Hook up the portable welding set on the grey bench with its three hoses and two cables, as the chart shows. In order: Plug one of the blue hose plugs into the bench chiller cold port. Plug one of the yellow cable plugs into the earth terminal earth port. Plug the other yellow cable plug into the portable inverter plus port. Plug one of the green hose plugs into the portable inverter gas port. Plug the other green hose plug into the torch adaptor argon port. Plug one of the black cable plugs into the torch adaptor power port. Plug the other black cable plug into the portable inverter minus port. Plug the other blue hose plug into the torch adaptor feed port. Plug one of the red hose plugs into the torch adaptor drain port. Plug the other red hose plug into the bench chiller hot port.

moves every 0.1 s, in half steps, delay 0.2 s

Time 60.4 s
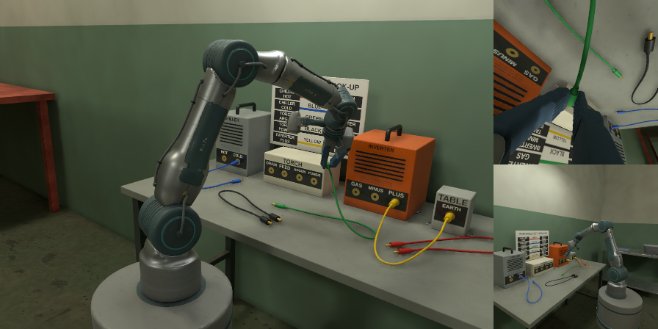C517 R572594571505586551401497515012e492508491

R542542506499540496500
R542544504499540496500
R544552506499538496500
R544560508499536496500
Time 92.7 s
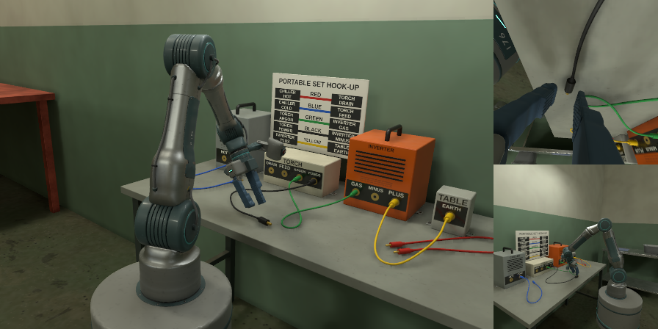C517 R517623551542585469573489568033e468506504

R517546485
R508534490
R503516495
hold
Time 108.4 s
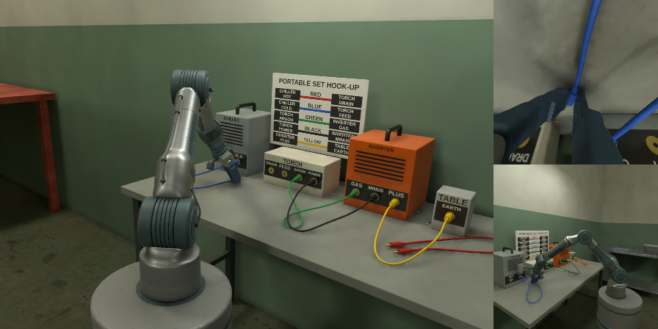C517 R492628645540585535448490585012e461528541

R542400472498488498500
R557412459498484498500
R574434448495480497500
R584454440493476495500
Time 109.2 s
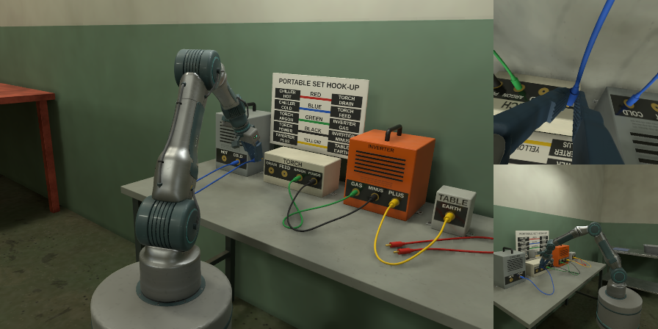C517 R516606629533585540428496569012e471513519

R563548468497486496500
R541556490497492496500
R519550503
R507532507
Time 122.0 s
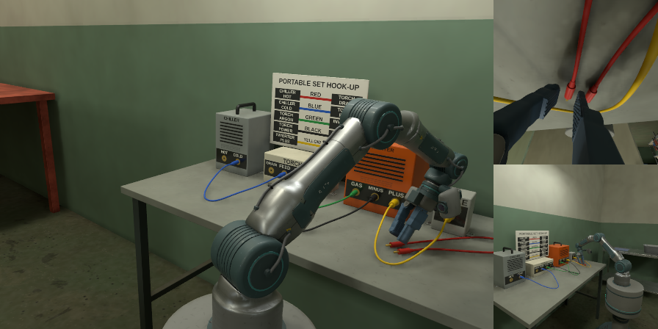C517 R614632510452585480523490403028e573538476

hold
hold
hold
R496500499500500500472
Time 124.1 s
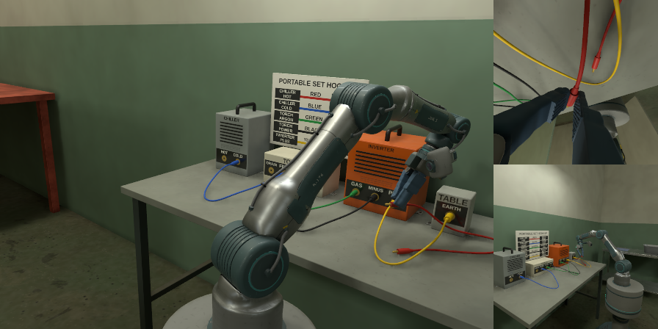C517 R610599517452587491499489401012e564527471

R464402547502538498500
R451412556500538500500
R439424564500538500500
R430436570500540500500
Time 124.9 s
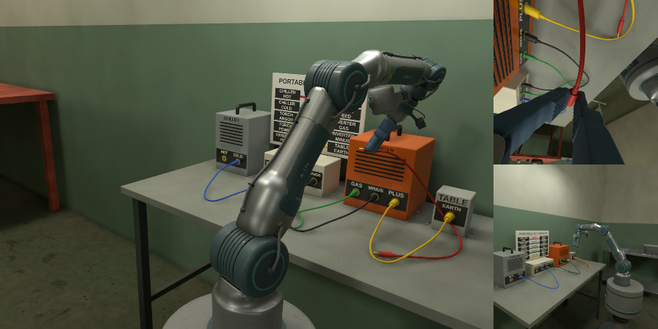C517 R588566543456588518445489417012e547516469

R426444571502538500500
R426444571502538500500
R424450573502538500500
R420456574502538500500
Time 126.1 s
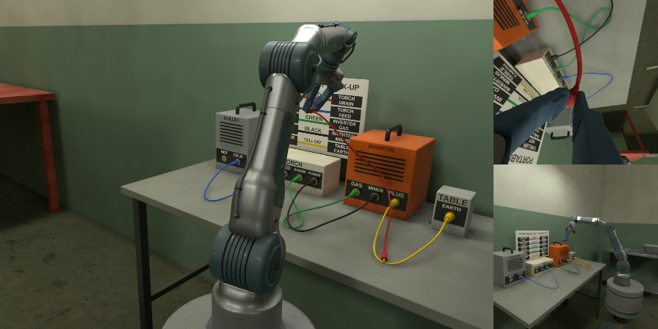C517 R549548578475588541406489467012e524508469

hold
hold
R500496498500502500500
hold
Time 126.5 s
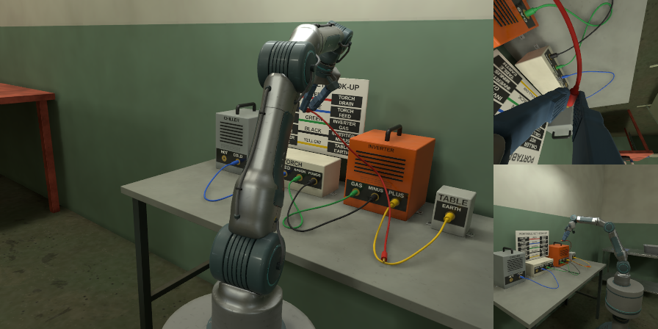C517 R549548579476588541406490467012e523508469

hold
hold
B500503500
B502512500
B504525500
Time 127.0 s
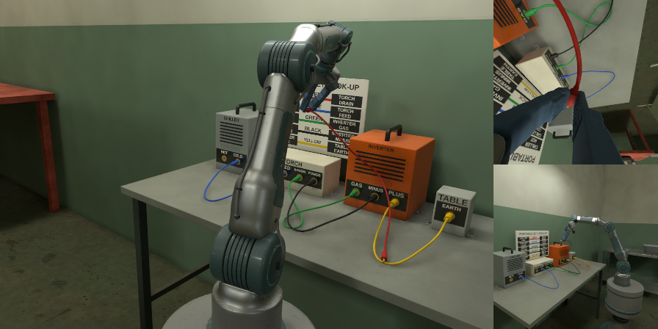C517 R549547579476588542406490468012e523508469

B507539500
R492500501 B509551500
B510559500
B511564501
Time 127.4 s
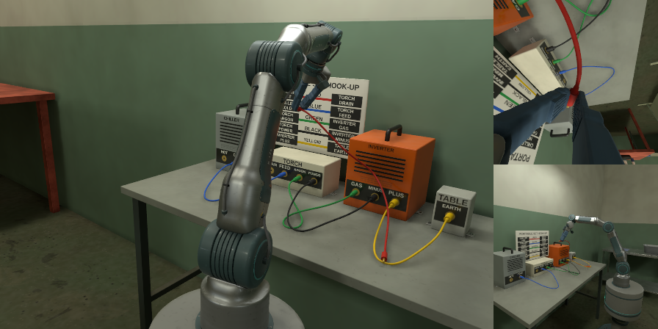C517 R538548588476588542406489468012e512508477

B511567501
B511566501
B510561500
B509553500
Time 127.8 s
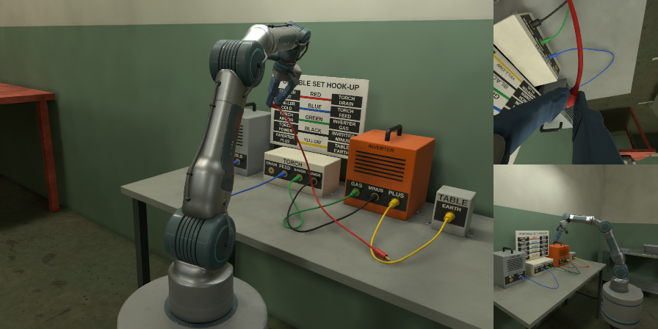C517 R516548604476588542406490468012e491508493

B507542500
B505530500
B503516500
hold
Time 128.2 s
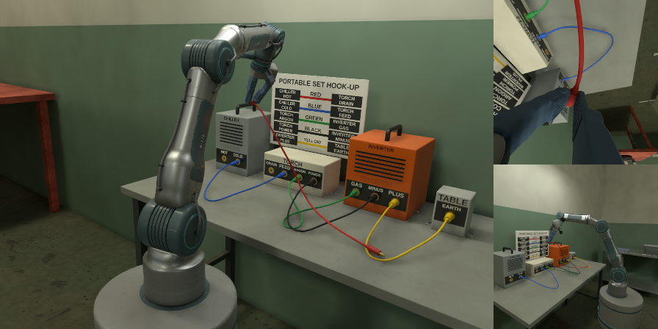C517 R501548615476588541406490468012e477508504

hold
hold
hold
hold
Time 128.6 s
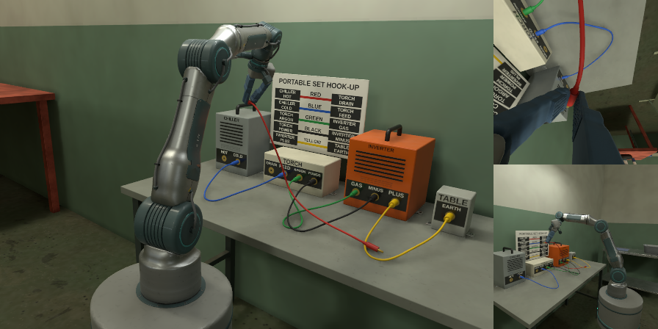C517 R501548616476588542406489468012e475508505

hold
hold
hold
hold
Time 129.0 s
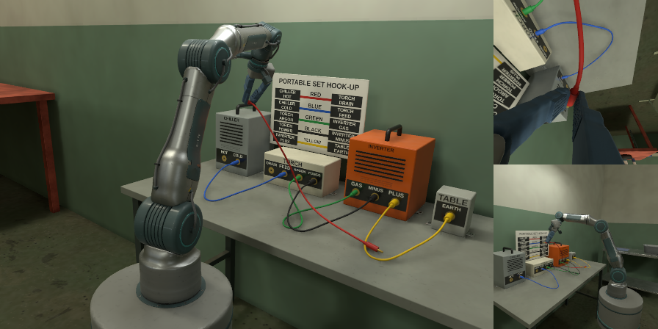C517 R501548616476588542406490468012e475508505

R498498498
R485506507500506500500
R471518518500512500500
R449532534500522500500
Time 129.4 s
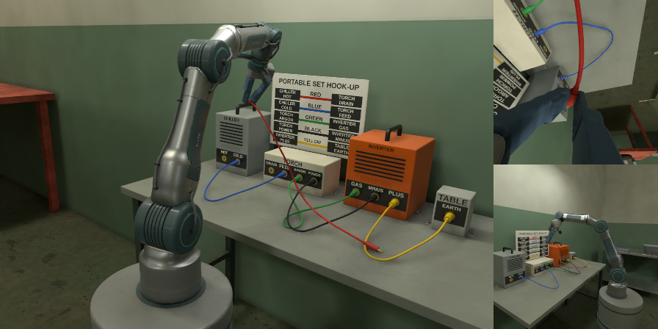C517 R499549617477588542405489470012e475508505

R435542545500528500500
R426548552500532498500
R428552552502534498500
R445562545504536499500
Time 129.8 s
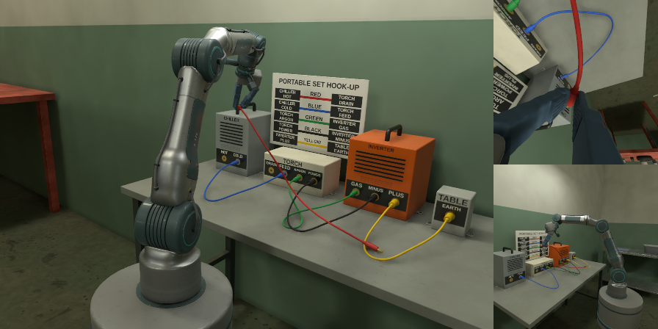C517 R487558626486588545401490490012e470507506

R470570536504536499500
R510578521504536497500
R544582508503536495500
R566582496503534493500
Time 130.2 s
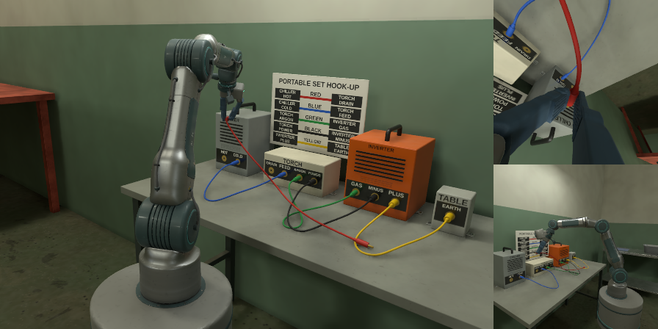C517 R482571633498588548401491511012e466508509

R575580490501534494500
R577580488501532492500
R577582488501532492500
R577582488501532492500
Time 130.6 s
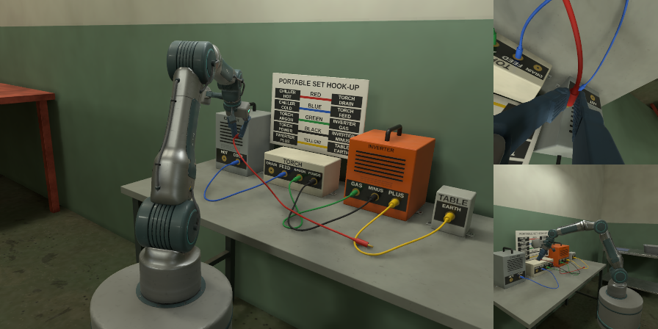C517 R496587633512587548406494534012e467510512

R577582488499532494500
R572582493499528494500
R562582497499524494500
R547576501499516494500
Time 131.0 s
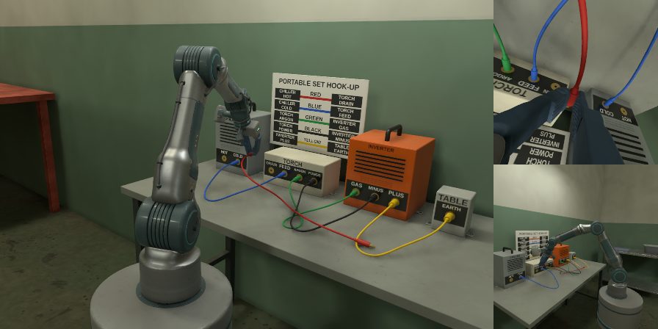C517 R512607631526587543416498554012e471513518

R531566504501510496500
R519548505
R511530504
R504514501
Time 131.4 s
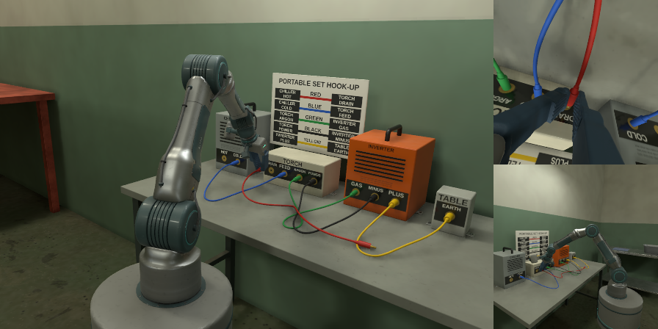C517 R518619633531586541420500560012e474518525

R502506500
hold
hold
hold
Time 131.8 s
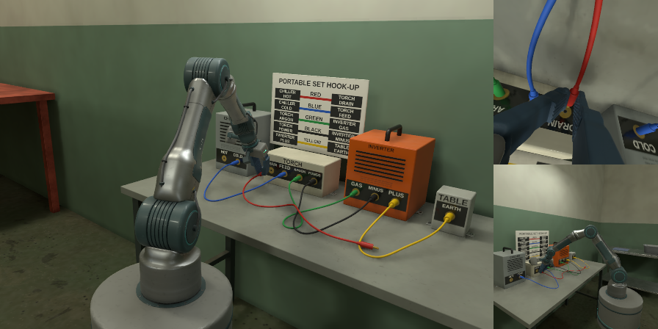C517 R518621633531586541420500560012e475519527

hold
hold
R502496500
R505496503498500500500
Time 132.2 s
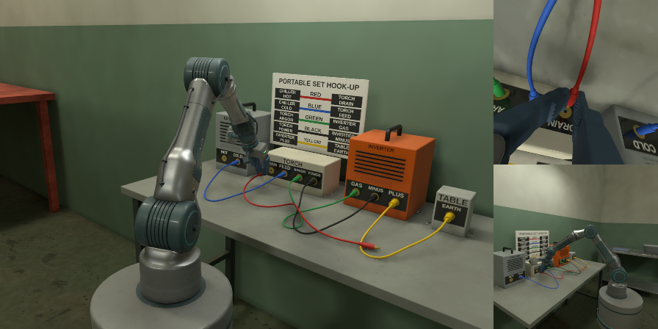C517 R518621633531586541420500560012e475519527

R507496507
R507498507
R507498505
R507498505500498502500
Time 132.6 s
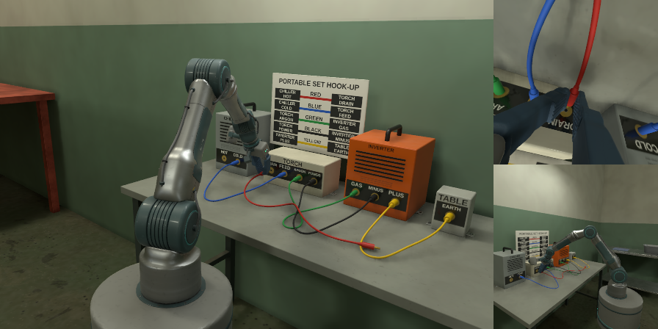C517 R519621635530586540420500560012e475520528

R507496507
R507496507
R505496507
R505498507
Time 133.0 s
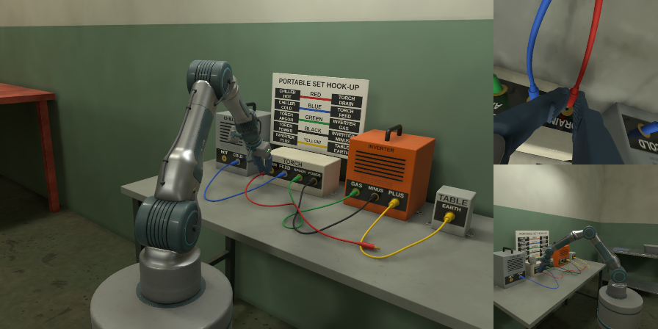C517 R521621636529587541419500559012e477521529

R507498507
R507498507
R507496507
R507496507
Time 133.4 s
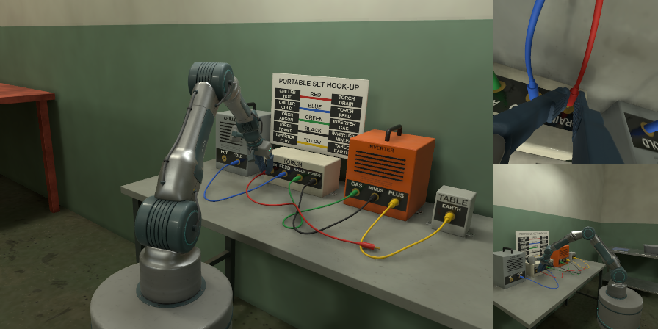C517 R522621638529587541419500559012e477523530

R507498507
R508498509
R508498509
R510498510
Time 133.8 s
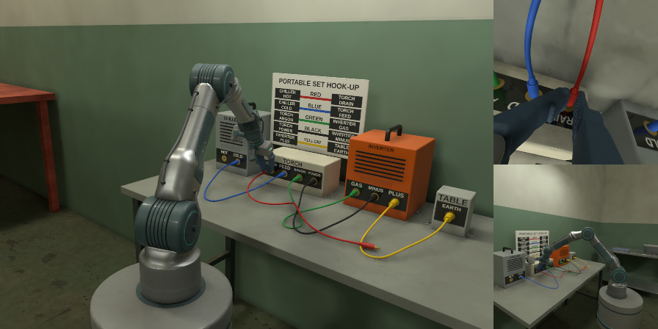C517 R523621639529587540419500559012e478524532

R510498512
R513498514
R510498512
hold
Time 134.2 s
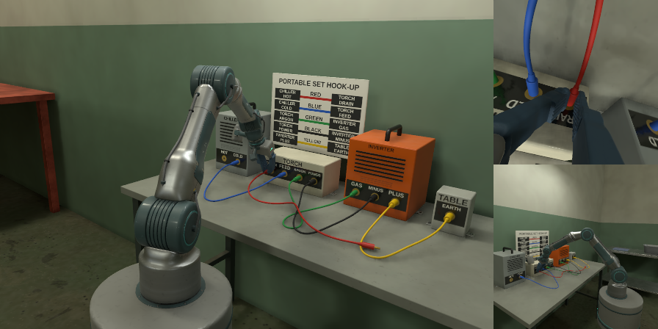C517 R524621641529587540419500559012e479525533

hold
R502498502
R499498494
R497496494
hold
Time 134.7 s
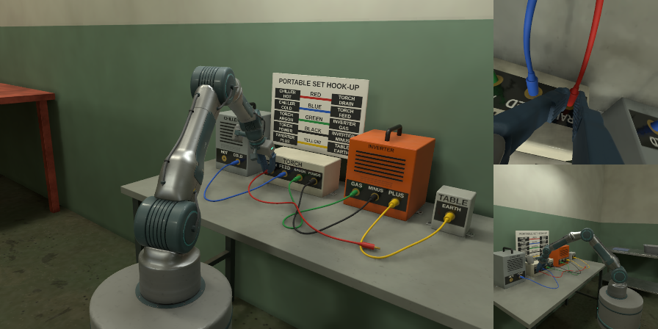C517 R524621641529587540419500559012e479525533

hold
R499496496500500500516
R499494496
R492480487
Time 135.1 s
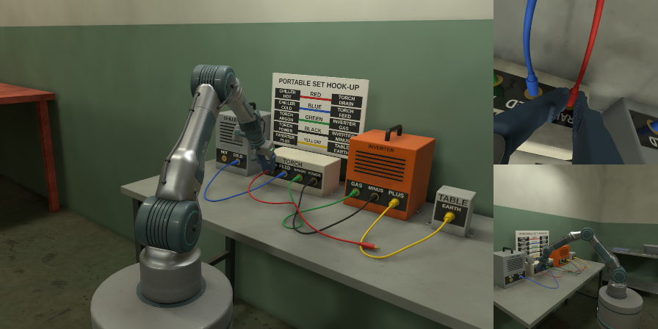C517 R524621641529586541419500559012e478524532

R485464474500502500500
R479444451500504500500
R481434432500510500500
R502444412500518502500
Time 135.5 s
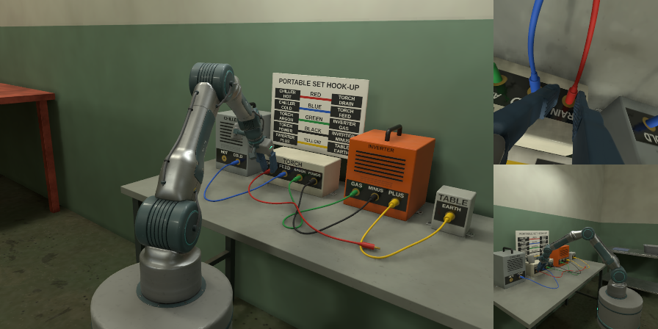C517 R521615636530586540420500560028e476520527

R524464400500524502500
R545486394500530502500
R556496394500532502500
R560502395500534502500
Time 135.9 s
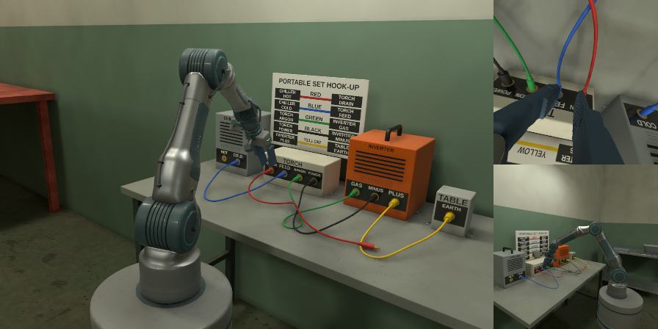C517 R523607620534586537428499569028e473511513

R560502397500534500500
R560502395502536500500
R560502395502534500500
R560502395502534500500
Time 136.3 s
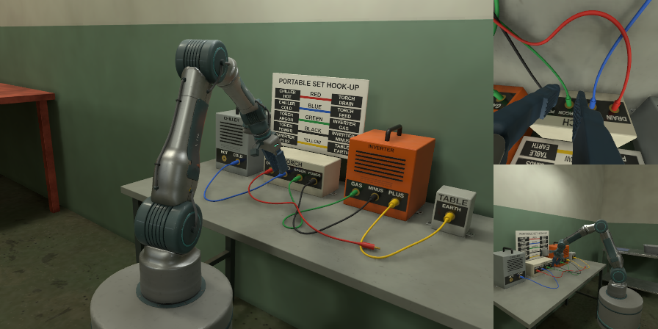C517 R535608600541586530445497584028e474507503

R558502398500534500500
R558502396500536500500
R558500396500534500500
R558500396502534500500
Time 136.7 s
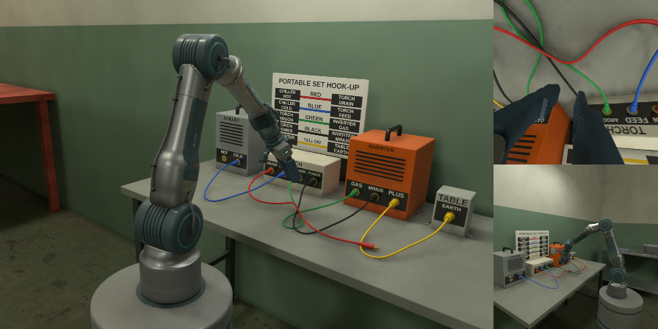C517 R548609576547586520469495595028e474504495

R558502396502534500500
R558502396502534498500
R558500396500534498500
R558502396502534498500
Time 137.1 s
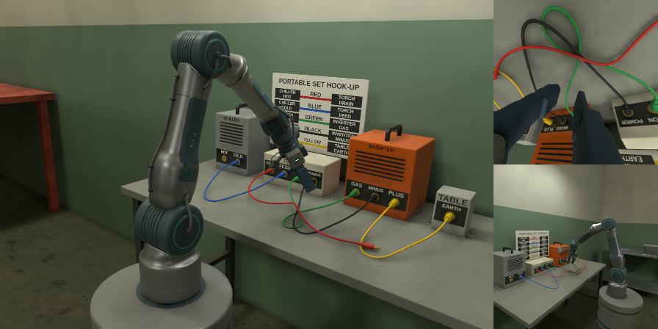C517 R558609558549586512489493599028e475503489

R558502398502534498500
R558502396502534498500
R556502396500534500500
R556506398500534498500
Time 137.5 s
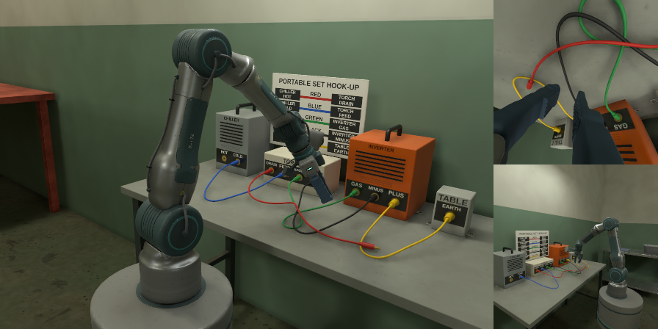C517 R571610535552586501515491598028e477503485

R556514406500532498500
R549526424500524498500
R541536446500516498500
R529536470500510498500
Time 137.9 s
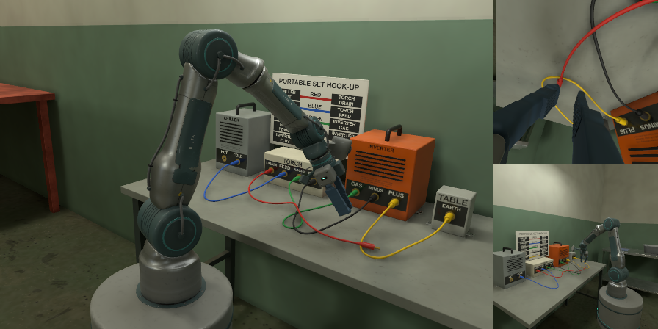C517 R581613518551586491533490594028e483504484

R518530487
R508516497
hold
hold
